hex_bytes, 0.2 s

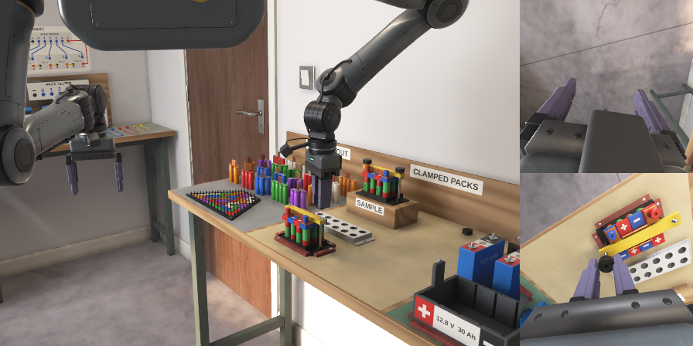R 143 389 1129, 0 100 1, -30 0 95, 25. L -395 339 1114, 0 100 0, 98 0 18, 94. Base. Camera 523, -1 27 96, 100 2 0

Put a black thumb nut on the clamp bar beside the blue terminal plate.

8147F986E8008017DBD75800800800800800800000800800800
